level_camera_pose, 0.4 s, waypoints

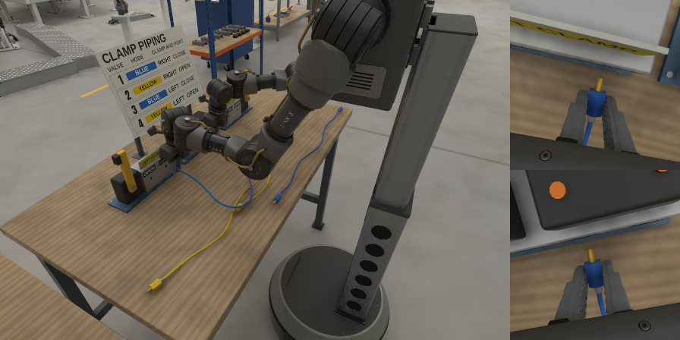R -172 666 1073, -20 97 9, 47 2 88, 18. L -282 666 867, -18 98 10, 48 0 88, 18. Base. Camera 1572, 0 61 79, 100 0 0
R457666518480597509547502588018 L430666467482598510548500588018 B500500500

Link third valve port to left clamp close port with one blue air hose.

R455667520480597509547502588000 L427666468482598510548500588000
